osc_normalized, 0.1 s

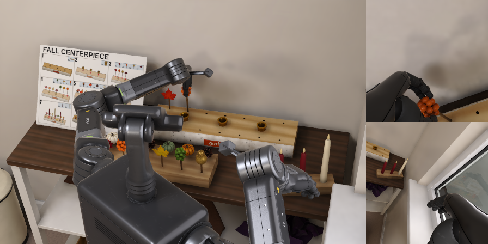R 187 -261 460, 0 0 -100, 100 0 0, 96, tips 15 -12 123, 21 106 124, 4 106 125, -13 107 122, -28 104 102. L 614 500 160, 14 12 -98, -72 -67 -19, 30, tips 14 -24 124, 23 -67 126, 6 -70 125, -10 -43 56, -22 -42 51. Base. Camera -560 -802 1446, 51 58 -63, 72 -69 -6

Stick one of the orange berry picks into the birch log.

[0.000, 0.000, 0.000, 0.000, 0.000, 0.000, -1.00, 0.000, 0.000, 0.000, 0.000, 0.000, 0.000, 0.000, 0.000, 0.000, 0.000, 0.000, 0.000, 0.000, 0.000, 0.000, -0.001, 0.001, -0.013, 0.000, 0.000, 0.000, 0.68, 0.000, 0.000, 0.000, 0.000, 0.000, 0.000, 0.000, 0.000, 0.000, 0.000, 0.000, 0.000, 0.000, 0.000, 0.000, 0.000, 0.000, 0.000]
